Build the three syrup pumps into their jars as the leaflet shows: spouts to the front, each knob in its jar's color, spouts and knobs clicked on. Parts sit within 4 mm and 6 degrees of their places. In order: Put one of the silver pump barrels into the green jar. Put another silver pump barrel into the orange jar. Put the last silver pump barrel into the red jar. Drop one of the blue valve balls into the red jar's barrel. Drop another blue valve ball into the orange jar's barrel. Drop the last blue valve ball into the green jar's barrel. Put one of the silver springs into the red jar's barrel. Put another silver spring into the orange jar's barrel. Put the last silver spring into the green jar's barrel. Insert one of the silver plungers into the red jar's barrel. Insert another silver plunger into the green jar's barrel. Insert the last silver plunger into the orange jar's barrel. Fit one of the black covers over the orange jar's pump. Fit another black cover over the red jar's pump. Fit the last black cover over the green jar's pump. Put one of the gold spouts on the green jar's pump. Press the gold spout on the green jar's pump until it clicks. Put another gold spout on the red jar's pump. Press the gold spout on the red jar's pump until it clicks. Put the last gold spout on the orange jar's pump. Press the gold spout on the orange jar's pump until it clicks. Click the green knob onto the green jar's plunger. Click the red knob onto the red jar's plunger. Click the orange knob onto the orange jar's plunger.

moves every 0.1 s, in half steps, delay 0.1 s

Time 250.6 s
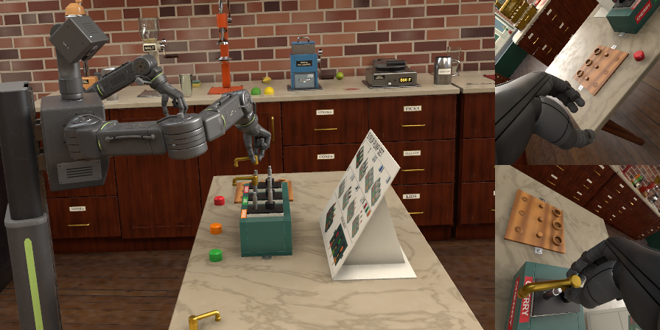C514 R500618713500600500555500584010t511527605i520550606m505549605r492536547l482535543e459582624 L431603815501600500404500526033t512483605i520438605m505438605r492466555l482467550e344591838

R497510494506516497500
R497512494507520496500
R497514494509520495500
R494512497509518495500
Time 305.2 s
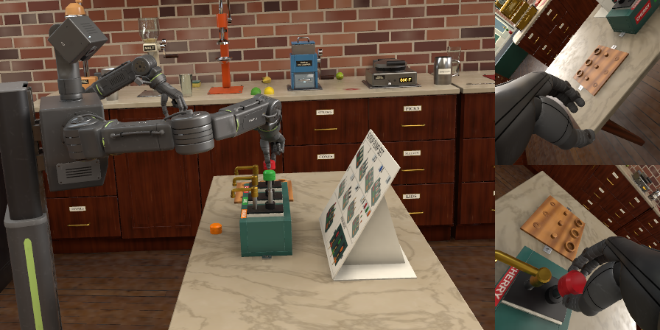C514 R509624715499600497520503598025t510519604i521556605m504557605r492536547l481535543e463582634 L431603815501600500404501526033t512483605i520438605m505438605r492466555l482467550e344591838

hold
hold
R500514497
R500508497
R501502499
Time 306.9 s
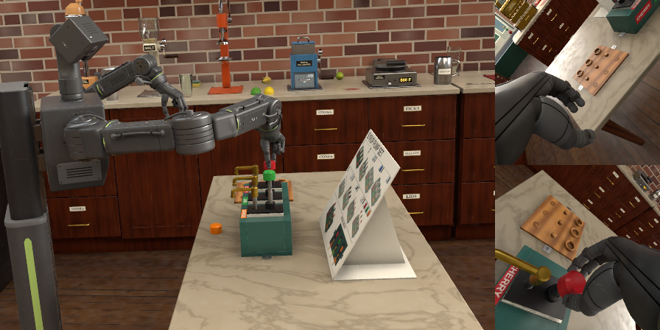C514 R510624715500600497520503598025t510519604i522556605m504557605r492536547l481535543e463582633 L431603815501600500404501526033t512483605i520438605m505438605r492466555l482467550e344591838

R499502484
R499502484
R499502487
hold
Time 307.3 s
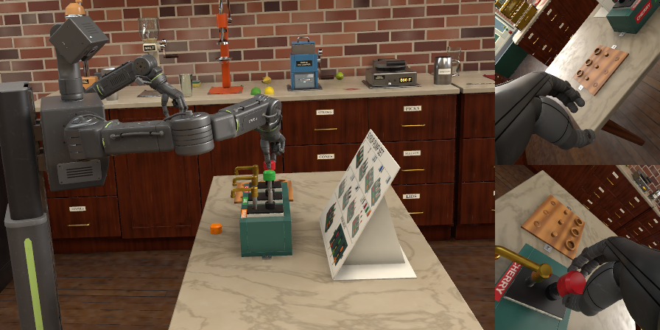C514 R509623713500600497520503598025t510519604i522556605m504557605r492536547l481535543e463582632 L431603815501600500404501526033t512483605i520438605m505438605r492466555l482467550e344591838

hold
hold
hold
R501502501
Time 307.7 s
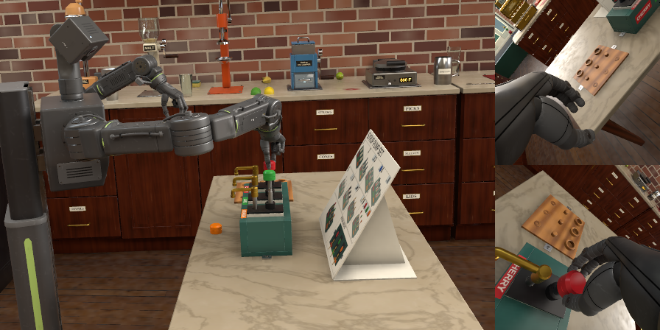C514 R509623713499600497520503598025t510519604i522556605m504557605r492536547l481535543e462582631 L431603815501600500404501526033t512483605i520438605m505438605r492466555l482467550e344591838

R503502506
hold
hold
hold
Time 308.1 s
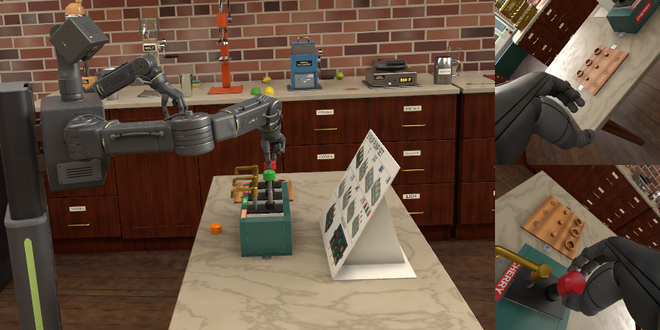C514 R510623714499600497519503598025t510519604i522556605m504557605r492536547l481535543e463582632 L431603815501600500404500526033t512483605i520438605m505438605r492466555l482467550e344591838

R500502497
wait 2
Rt503519496i498491498m501491497
Rt499500500i500499500m500499500
Rt500499500i500501500m500501500
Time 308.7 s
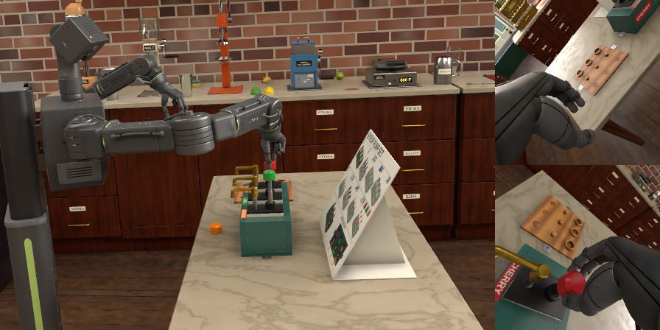C514 R510623714499600497520503598026t510518604i522556606m505557605r492536547l481535543e463582633 L431603815501600500404501526033t512483605i520438605m505438605r492466555l482467550e344591838

Rt500499500i500502500m499502500
Rt500499500i500502500m499502500
Rt500498500i500503500m500503500
Rt501494500i499509500m500508500r500498502l500499502
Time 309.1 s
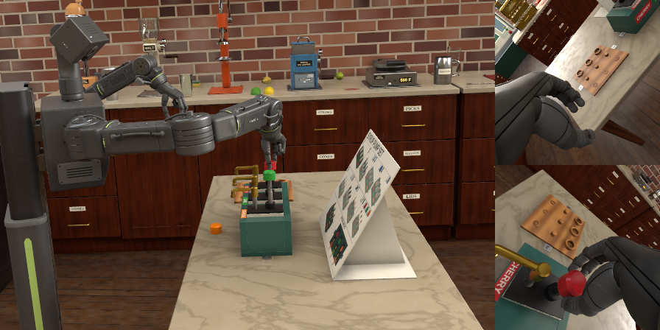C514 R510624714499600497520503598032t510515604i522559606m504560605r492536547l481535543e463582633 L431603815500600500404500526033t512483605i520438605m505438605r492466555l482467550e344591838

Rt502493500i499511500m501510500r500499503l500499503
Rt502495500i499508500m501507500r500498506l501498504
Rt502498500l500500503
Rt501500500r500500503l500500501
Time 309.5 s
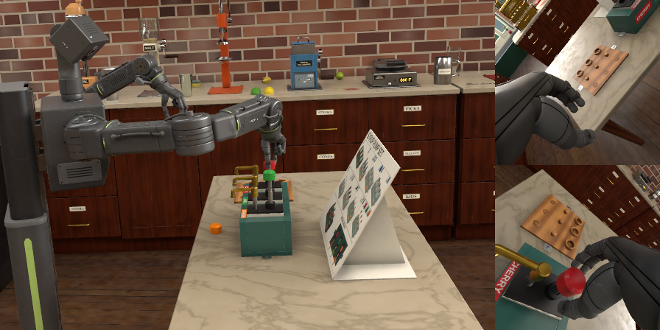C514 R510624714499600497520503598047t512509604i521569606m505569605r492534552l482534547e463582633 L431603815501600500404500526033t512483605i520438605m505438605r492466555l482467550e344591838

Ri499500500r500500502l500500501
Rr500500502l501499502
hold
Rl500500501
Rl500500501
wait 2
R496496501503500500500t500505500i500496500m501495500
R494496503507500499500e497496494
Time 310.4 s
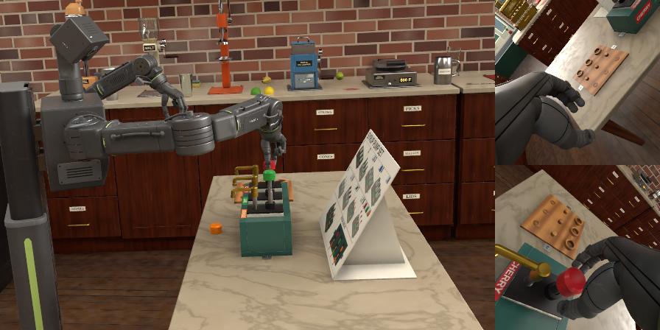C514 R510624714499600497520503598047t512509604i520569606m505569605r492534555l482533550e463582633 L431603815500600500404500526033t512483605i520438605m505438605r492466555l482467550e344591838

Rt500505500i500495500m500495500
R496498499t500504500i500495500m500495500
Rt500504500i500494500m500495500
Rt500504500i500494500m500495500
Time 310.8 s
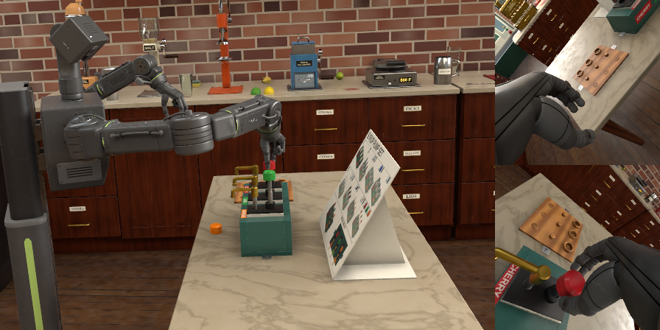C514 R510623714500600500520500598033t512516604i520562606m505561605r492534555l482533550e463582632 L431603815501600500404500526033t512483605i520438605m505438605r492466555l482467550e343591838

Rt500504500i500494500m500495500
Rt500499500i500493500m500494500
Rt500504499i500497499m500498499
Rt501510498i500496498m500497498r500500498l500500499
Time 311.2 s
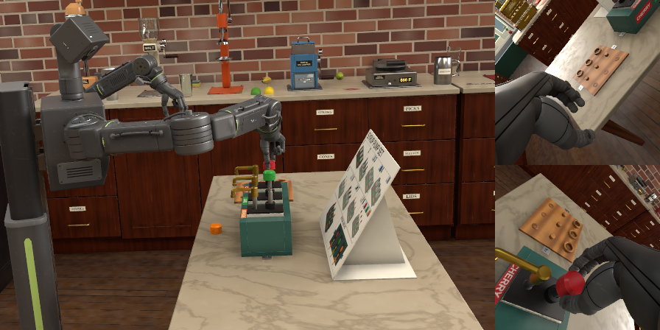C514 R510623714500600500520500598030t512515605i520556606m505557606r492534555l482533550e463582632 L431603815501600500404500526033t512483605i520438605m505438605r492466555l482467550e343591838

Rt502517496i499496498m500497498l500500498
R499498499m500496498r500500497l501500498
Rt501514497i499493498m499494498l501500498
Ri499492498r500500498l501500498
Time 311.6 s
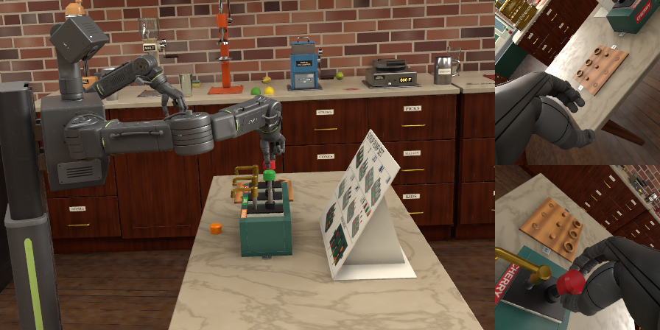C514 R510624714500600500520500598028t513518604i520558605m506558605r492534553l482533548e463582632 L431603815500600500404500526033t512483605i520438605m505438605r492466555l482467550e344591838

Rr500500498l500500498
hold
Rr500500498l500500498
R499498496
R499498490r500500498l500501498
R499498487
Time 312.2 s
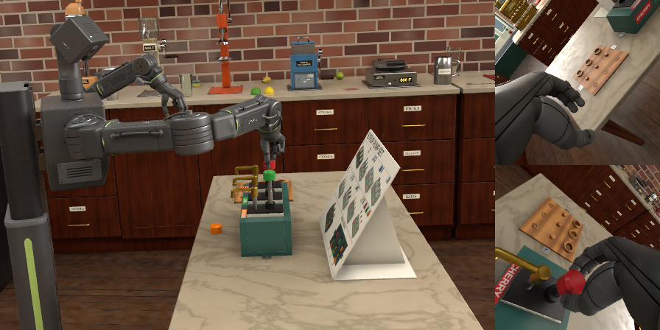C514 R510623714500600500520500598028t513518604i520558605m505558605r492534550l482533545e463582632 L431603815500600500404500526033t512483605i520438605m505438605r492466555l482467550e343591838

R500498486
Rr499501499l500501499
hold
hold
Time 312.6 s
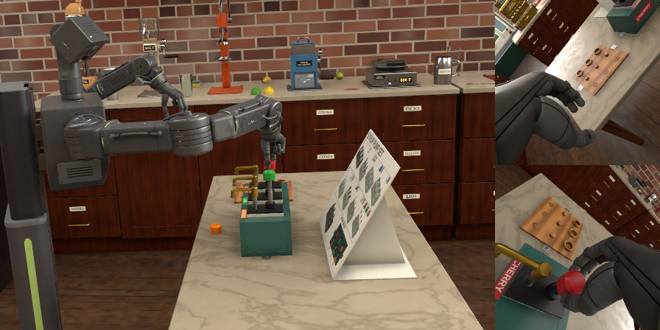C514 R510623712500600500519500598028t513518604i520558605m505558605r492534548l482535543e462582630 L431603815501600500404500526033t512483605i520438605m505438605r492466555l482467550e343591838

hold
Rm501494498r500501499
hold
hold
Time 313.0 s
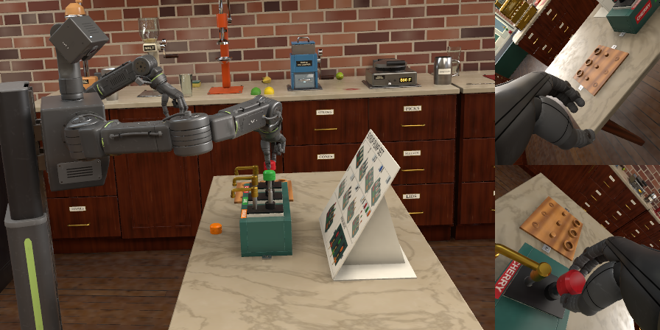C514 R510623712500600500520500598028t513518604i520558605m506558605r491535547l482535543e462582630 L431603815500600500404500526033t512483605i520438605m505438605r492466555l482467550e343591838

R499498496
hold
hold
hold
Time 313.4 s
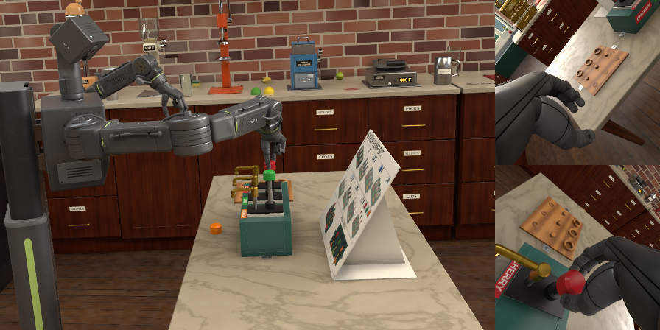C514 R510623712500600500520500598028t513518604i520558605m506558605r491535547l482535543e462582630 L431603815500600500404500526033t512483605i520438605m505438605r492466555l482467550e343591838

Rt500510498i499494499m500495499
Rt500503500i500498500m500498500
Rt500499500i500501500m500501500
Rt500499500i500501500m500501500
Rt500499500i500502500m500502500
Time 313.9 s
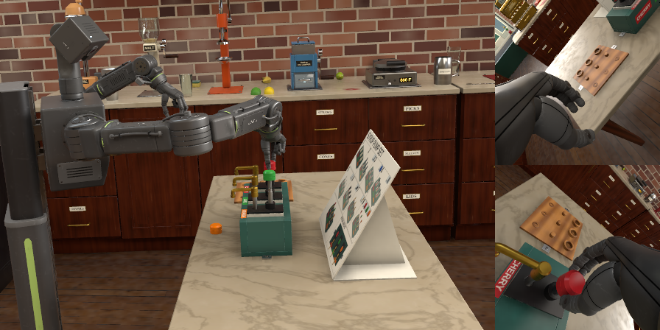C514 R510623712500600500520500598030t512516604i520559605m506559605r491535547l482535543e462582630 L431603815501600500404500526033t512483605i520438605m505438605r492466555l482467550e343591838

Rt500498500i500503500m500503500
Rt500495500i500507500m500507500r500500501l500500501
Rt500493500i500509500m500508500r500498503l500499503
Rt500496500r500499505l500499502
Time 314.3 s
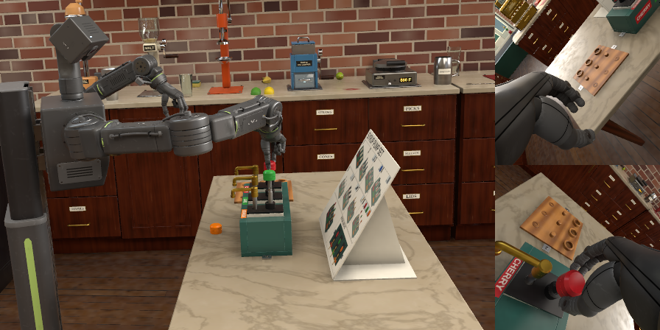C514 R510623712500600500520500598039t512513604i520564605m506564605r491535548l482535544e462582630 L431603815500600500404500526033t512483605i520438605m505438605r492466555l482467550e344591838

Rr500499503l501498504
Rm499502500r500500502l500500503
Rr500500502
Rl500500501
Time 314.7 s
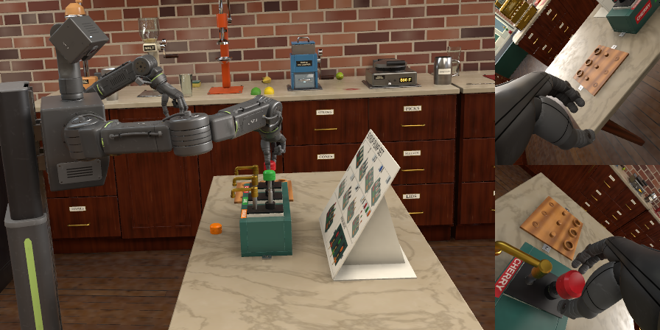C514 R510623712500600500520500598047t512510604i520569605m505569605r492534552l482533548e462582630 L431603815500600500404500526033t512483605i520438605m505438605r492466555l482467550e344591838

Rr500500502l500500501
Rr500500502
hold
Rr500500502l501500501
Rr500500501
hold
Rt500505500i500495500m500495500l500499501
R499500499
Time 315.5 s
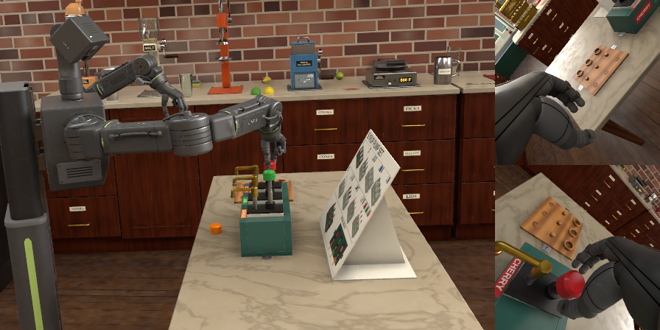C514 R510623712500600500520500598047t512510604i520569605m505569605r492534555l482534550e462582630 L431603815500600500404500526033t512483605i520438605m505438605r492466555l482467550e343591838

Rt500505500i500495500m500495500
Rt500504500i500495500m500495500
Rt500504500i500495500m500495500
Rt500504500i500495500m500495500
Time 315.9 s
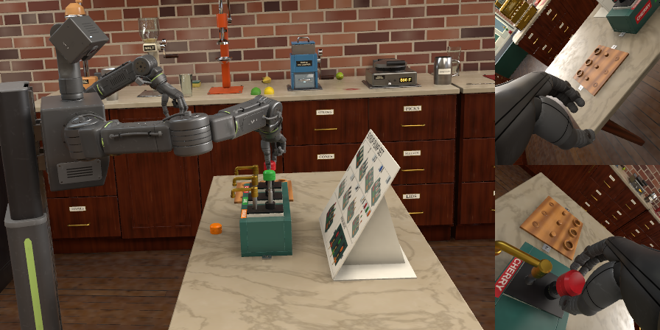C514 R510623712500600500520500598034t512516604i520562605m505562605r492534555l482533550e462582630 L431603815500600500404500526033t512483605i520438605m505438605r492466555l482467550e343591838

Rt500504500i500495500m500495500
Rt500499500i500499500m500495500
Rt500503499i499498499m500499499
Rt501509498i499496499m500498499r500500499l500500498
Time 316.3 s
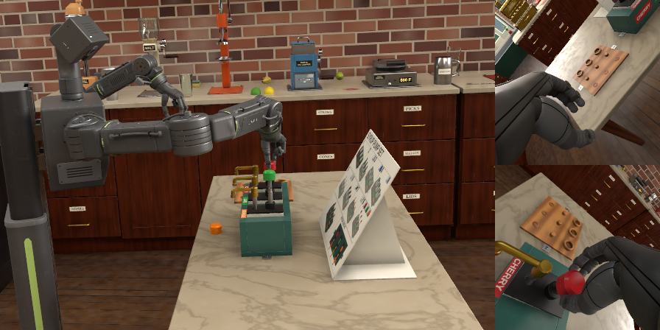C514 R510623712500600500520500598030t512516605i520559606m505558606r492534555l482533550e462582630 L431603815501600500404500526033t512483605i520438605m505438605r492466555l482467550e343591838

Rt501515497i499494499m500496498r500500497l501500498
Rt501514497i499493499m500495498
Ri499492498m500494498l501501498
Rr500500498
Rr500500498l500500498
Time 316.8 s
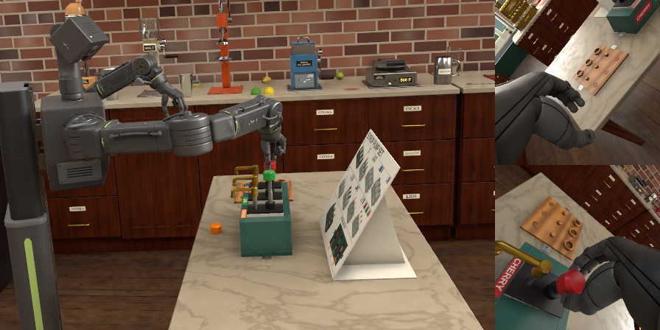C514 R510624712500600500520500598028t512519604i520559605m505559605r492534553l483533548e462582630 L431603815500600500404500526033t512483605i520438605m505438605r492466555l482467550e343591838

Rm500494498r500500498l500500498
hold
R497498500t501513497r500500498l500500498
R496498504
R497498508
R497498511r500501498l500501499
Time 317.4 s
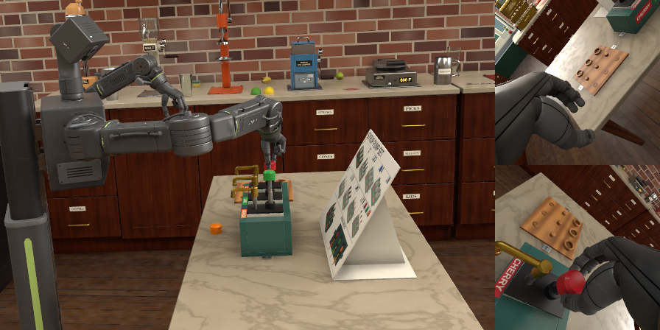C514 R510624712500600500520500598028t512518604i520558605m505558605r492534550l482533545e462582630 L431603815500600500404500526033t512483605i520438605m505438605r492466555l482467550e343591838

hold
R497498506
hold
Rr500501499l500501499
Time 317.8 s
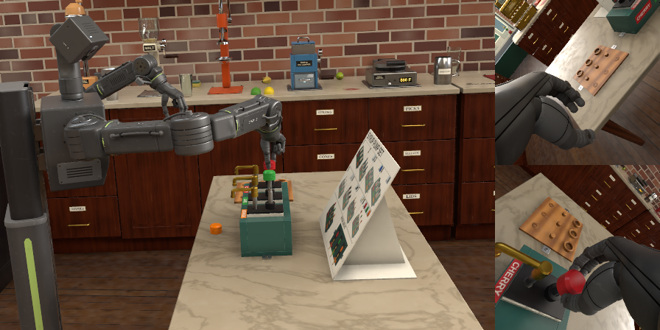C514 R510623714500600500520500598027t512518604i520558605m505558605r492535548l482534544e463582632 L431603815501600500404500526033t512483605i520438605m505438605r492466555l482467550e344591838

hold
hold
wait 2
R499500501
hold
